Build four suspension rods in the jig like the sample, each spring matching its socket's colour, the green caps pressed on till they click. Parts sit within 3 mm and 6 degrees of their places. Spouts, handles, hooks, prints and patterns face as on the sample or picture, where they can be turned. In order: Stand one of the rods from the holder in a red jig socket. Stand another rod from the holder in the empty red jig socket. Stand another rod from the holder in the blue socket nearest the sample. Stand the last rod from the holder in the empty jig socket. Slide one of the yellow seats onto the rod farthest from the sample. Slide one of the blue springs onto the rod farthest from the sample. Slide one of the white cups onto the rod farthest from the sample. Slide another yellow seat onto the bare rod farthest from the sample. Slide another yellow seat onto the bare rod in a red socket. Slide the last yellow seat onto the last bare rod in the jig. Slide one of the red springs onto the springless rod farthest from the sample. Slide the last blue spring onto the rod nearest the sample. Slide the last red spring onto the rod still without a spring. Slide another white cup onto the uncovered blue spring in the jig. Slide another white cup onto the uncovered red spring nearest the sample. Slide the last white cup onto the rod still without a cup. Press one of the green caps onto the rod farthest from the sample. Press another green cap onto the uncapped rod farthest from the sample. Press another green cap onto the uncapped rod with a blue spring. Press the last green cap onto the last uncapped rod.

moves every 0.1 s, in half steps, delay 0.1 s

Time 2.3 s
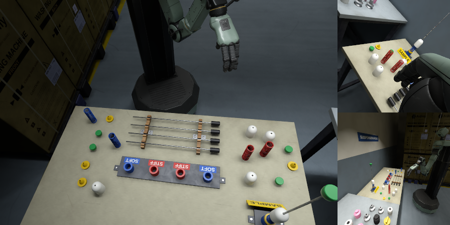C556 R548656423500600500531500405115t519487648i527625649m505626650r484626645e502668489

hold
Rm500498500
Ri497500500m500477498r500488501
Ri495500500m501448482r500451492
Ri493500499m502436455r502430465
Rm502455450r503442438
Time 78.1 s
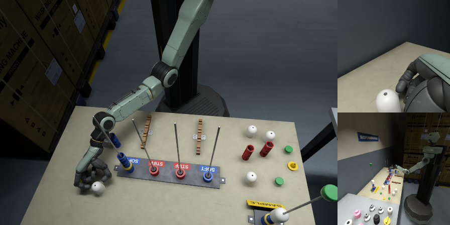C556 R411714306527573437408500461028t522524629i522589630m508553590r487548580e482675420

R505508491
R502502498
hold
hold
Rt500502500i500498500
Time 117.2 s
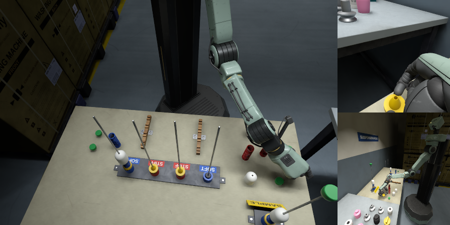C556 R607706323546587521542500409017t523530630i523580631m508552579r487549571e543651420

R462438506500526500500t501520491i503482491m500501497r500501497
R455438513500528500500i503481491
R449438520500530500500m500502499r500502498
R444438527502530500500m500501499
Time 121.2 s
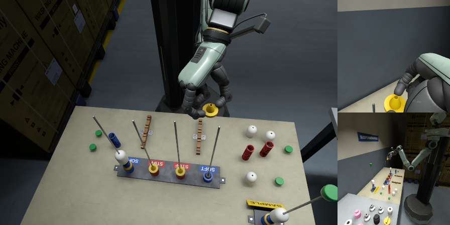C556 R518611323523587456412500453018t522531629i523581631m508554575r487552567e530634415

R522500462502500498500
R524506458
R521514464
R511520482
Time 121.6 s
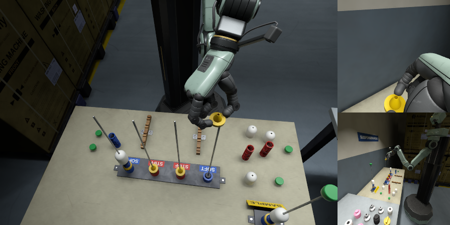C556 R522612315524587457412501453018t522531629i523581631m508554575r487552567e531632411

R504524497t500510496i502490496
R500528502t500511495i502489495
R500536500
R500558498
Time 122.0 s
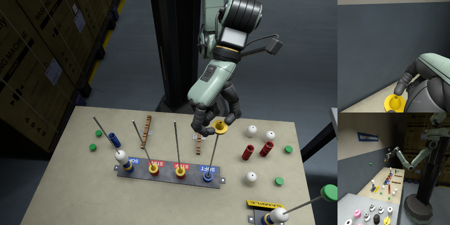C556 R523619314524587456412501453018t522531629i523581631m508554575r487552567e532634415

R500578500
R500592502t501512495i502488495
R500600502t501513494i502487494
R500604500t501515494i503485493
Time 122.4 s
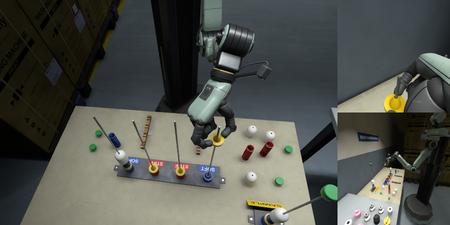C556 R523636314524587457412501453017t522531629i523581631m508554575r487552567e532639423

R500604500t501517493i503483492
R498604500t501519492i503481491
R498602502t501520491i503480490
R500602502
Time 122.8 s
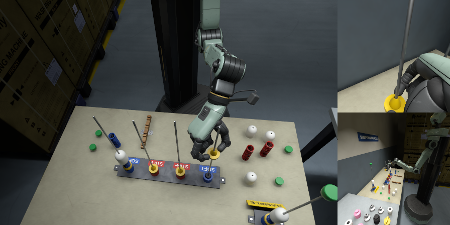C556 R523662314524587457412501453017t522531629i523581631m508554575r487552567e531645437

R500604500
R500604500
R500604500
R500602500
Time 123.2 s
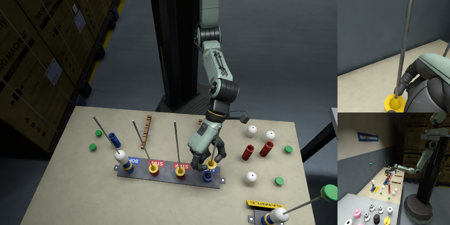C556 R523686314524587457412501453017t522531629i523581631m508554575r487552567e531646442

R500600502
R498586502
R500568500
R500546498
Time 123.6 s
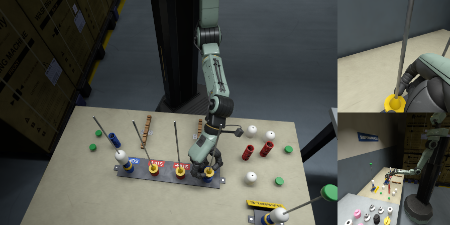C556 R523705314524587457412501453017t522531629i523581631m508554575r487552567e531646442

R500530500
Rt502518492i504482491
R500502500t501514494i502486494m500501499r500501499
Rt501509496i502490496
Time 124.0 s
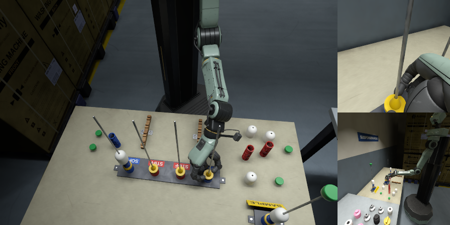C556 R523709314524587456412501453018t522531629i523581631m508554575r487552567e531646441

hold
Rm500500501
Rr500499501
hold
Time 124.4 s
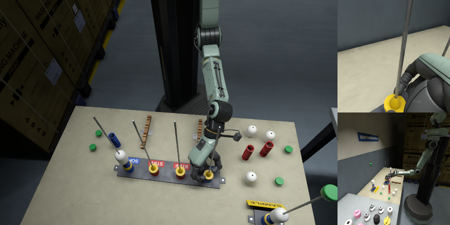C556 R523709314524587456412501453018t522531629i523581631m508555575r487552567e531646441

Rt500508497i501491497
R500500500500498500500t500504499i500496499
Rt500499500i501500500r500501499
R500500500500498498500i500501500
R500500502500496500500t500499500
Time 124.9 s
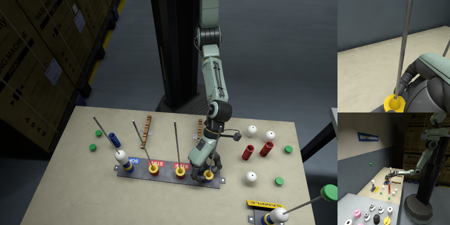C556 R523709314525587457412501452019t522530629i524581631m508555575r487552567e531646441

R492500515t500499500i499501500
R483500533t500497500i500502500
R483498545498498498500t500494500i500506499m500499502r500499502
R491494546495494497500t500496500i499505499m500499506r500498506
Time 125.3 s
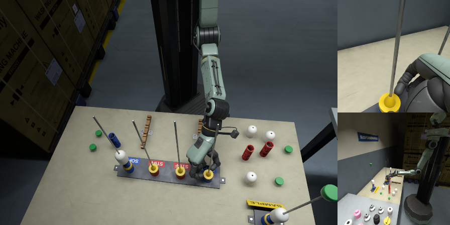C556 R521709317525587457413501450021t522529629i523583632m508555575r487553566e530647445

R510486551491486495500m500500507
R532478560487478492500m500500507r500499506
R550476563486474490500m500500507r500499506
R564474559486472488500m500499506r500499506
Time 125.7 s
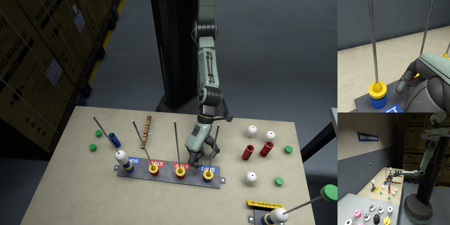C556 R525705331535582455420501440027t522525629i522588631m508554584r487550574e530650466

R576478547486470488500m500499504r500498505
R582486534486468488500
R584494519488470486500
R583502511489472483500
